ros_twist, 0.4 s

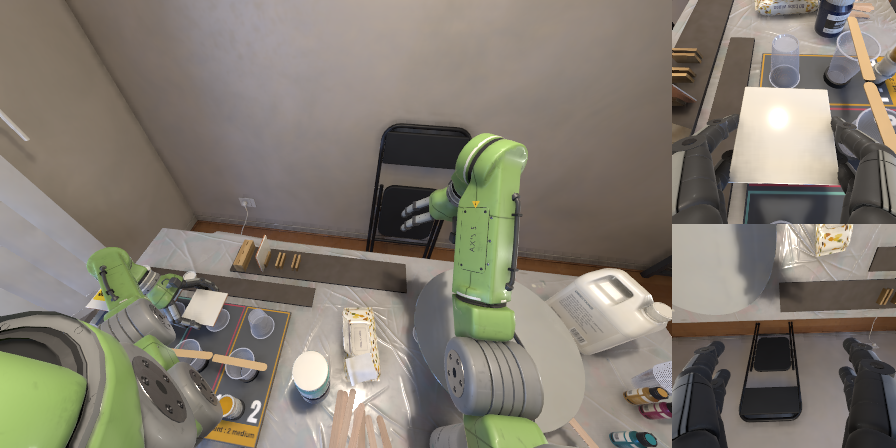R 553 -169 382, 34 2 -94, 0 100 2, 126, tips 18 -74 147, 18 74 147, -18 74 147, -18 -74 147. L 370 451 110, 0 -64 -77, -100 0 0, 95, tips 18 57 148, 18 -54 147, -18 -43 147, -18 46 146. Base. Camera 111 13 854, 65 9 -75, 14 -99 0

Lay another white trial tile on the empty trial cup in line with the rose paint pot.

right_twist: {linear: {x: 0.000, y: -0.001, z: 0.000}, angular: {x: 0.00, y: 0.00, z: 0.00}}
right_gripper: {position: 0.126}
right_thumb: {thumb_x: 0.000, thumb_y: 0.000, thumb_z: 0.000}
right_index: {index_x: 0.000, index_y: 0.000, index_z: 0.000}
right_middle: {middle_x: 0.000, middle_y: 0.000, middle_z: 0.000}
right_ring: {ring_x: 0.000, ring_y: 0.000, ring_z: 0.000}
left_twist: {linear: {x: 0.001, y: 0.000, z: -0.009}, angular: {x: -0.01, y: 0.01, z: 0.02}}
left_gripper: {position: 0.080}
left_thumb: {thumb_x: 0.000, thumb_y: 0.002, thumb_z: -0.003}
left_index: {index_x: 0.000, index_y: 0.000, index_z: 0.000}
left_middle: {middle_x: 0.000, middle_y: 0.000, middle_z: 0.000}
left_ring: {ring_x: 0.000, ring_y: 0.000, ring_z: 0.000}
cmd_vel: {linear: {x: 0.000, y: 0.000}, angular: {z: 0.000}}
